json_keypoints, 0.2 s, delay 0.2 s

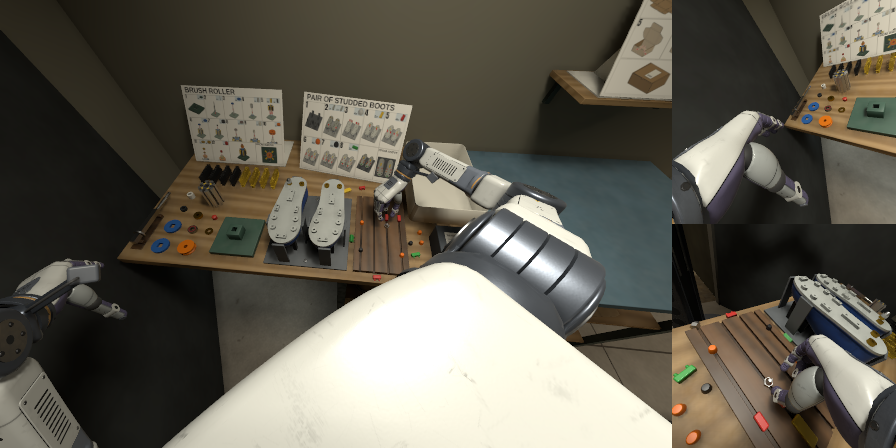R 362 -485 56, -24 7 -97, 31 95 0, 15, tips 15 26 124, 15 69 126, 7 43 74, -10 40 66, -22 39 59. L 498 197 252, 18 -9 -98, -98 -8 -17, 96, tips 15 12 123, 21 -106 124, 4 -106 125, -13 -107 122, -28 -104 102. Base. Head -40 54. Camera 108 -47 671, 45 -37 -81, -64 -77 0
{"right": {"points": [390.2, -494.1, 172.5, 356.2, -501.9, 56.3, 366.9, -468.9, 56.2], "thumb": [14.7, 26.2, 123.9], "index": [14.9, 68.6, 125.7], "middle": [6.6, 43.4, 74.2], "ring": [-9.7, 40.4, 65.7], "little": [-21.6, 39.2, 59.1]}, "left": {"points": [476.2, 208.5, 369.7, 441.2, 192.4, 242.1, 555.0, 202.2, 262.4], "thumb": [15.1, 12.0, 123.1], "index": [21.1, -105.7, 124.2], "middle": [4.0, -106.2, 125.3], "ring": [-12.5, -106.9, 121.5], "little": [-28.1, -104.4, 102.2]}, "base": [0.0, 0.0, 0.000], "head": [-0.689, 0.948]}

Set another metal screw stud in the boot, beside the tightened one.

{"right": {"points": [350.5, -482.4, 156.8, 343.8, -498.5, 36.9, 354.2, -465.3, 36.9], "thumb": [14.7, 26.3, 123.9], "index": [14.7, 68.8, 125.7], "middle": [6.5, 43.4, 74.0], "ring": [-9.7, 40.0, 65.2], "little": [-21.3, 39.2, 58.8]}, "left": {"points": [474.6, 208.7, 370.4, 439.8, 192.6, 242.7, 553.6, 202.4, 263.2]}}
